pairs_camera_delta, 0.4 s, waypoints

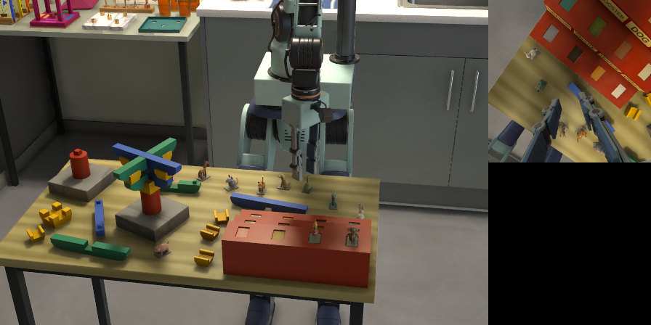R 140 12 1601, 3 88 48, -73 35 -59, 36. Base. Camera 927, -3 -87 -49

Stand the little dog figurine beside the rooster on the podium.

position x=-39 y=-9 z=+136 rotation rx=-0.2 ry=-24.6 rz=-13.3 | base forward=+0 left=+0 turn_left=+0.0
